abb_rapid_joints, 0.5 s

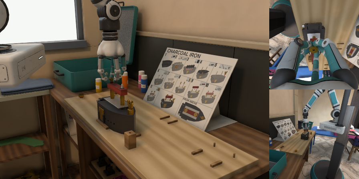R joints -31 18 129 -1 33 65, 406 204 189, 0 -1 -100, 84 -55 1, 19, tips 0 -17 145, 12 -10 145, 15 8 145, -4 18 145, -19 -4 146. Torso joints 768. Base. Camera 398 -746 428, 10 95 -29, 99 -10 -1
MoveAbsJ [-30.8,18.2,128.7,-1.1,33.2,65.0], vmax, fine, tool0;
g_MoveTo 19.4;
Set_thumb [0.0,-17.3,144.8];
Set_index [12.1,-10.2,145.0];
Set_middle [15.2,8.1,145.0];
Set_ring [-3.6,18.2,145.2];
Set_little [-19.4,-4.1,146.5];
Set_torso [768.3];
Set_base [0.0,0.0,0.0];

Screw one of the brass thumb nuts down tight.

MoveAbsJ [-30.8,18.3,128.6,-1.2,33.3,64.9], vmax, fine, tool0;
g_MoveTo 3.9;
Set_thumb [1.0,-4.3,136.8];
Set_index [-1.9,13.8,130.0];
Set_middle [-13.5,3.2,130.9];
Set_ring [-5.6,-13.7,128.2];
Set_little [11.2,-9.4,127.7];
Set_base [0.1,-0.1,0.0];
